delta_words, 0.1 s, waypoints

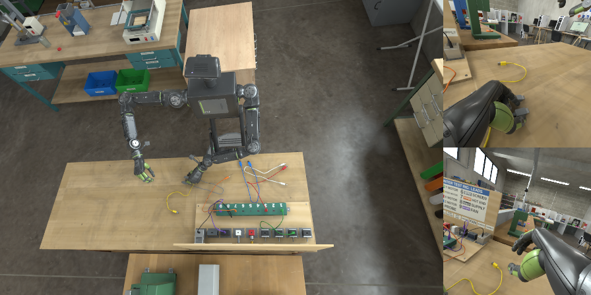R -607 1268 457, 44 79 -43, -2 -47 -88, 24, tips 15 27 124, 24 66 125, 6 67 125, -10 40 66, -21 39 59. L -452 1476 517, -64 74 19, 29 0 96, 12, tips 15 -27 125, 15 -67 126, 6 -43 74, -10 -40 66, -21 -39 60. Base. Camera 1492, -13 89 44, 99 15 0

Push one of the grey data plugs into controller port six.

R right 0 open 1t500499500i500501500m500500500r500500500l501500500 L down 3 tipaway 0 open 1t500500500i500500500m500500500r500500500l500501500 B500501500
